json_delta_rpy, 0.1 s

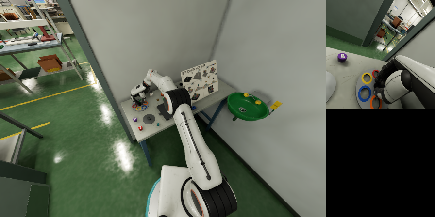R 675 442 30, 0 1 -100, -10 99 1, 14, tips 21 43 177, 34 79 178, 9 77 177, -14 57 87, -30 57 78. Base. Head 6 48. Camera 21 166 722, 66 6 -75, 10 -100 0

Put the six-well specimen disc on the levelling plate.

{"arm": {"grip": 0.00, "thumb": {"thumb_x": 0.1, "thumb_y": 1.0, "thumb_z": -0.5}, "middle": {"middle_x": 0.0, "middle_y": -0.9, "middle_z": -0.6}, "ring": {"ring_x": 0.1, "ring_y": 0.1, "ring_z": -1.4}, "little": {"little_x": -0.4, "little_y": 0.5, "little_z": -1.2}}}
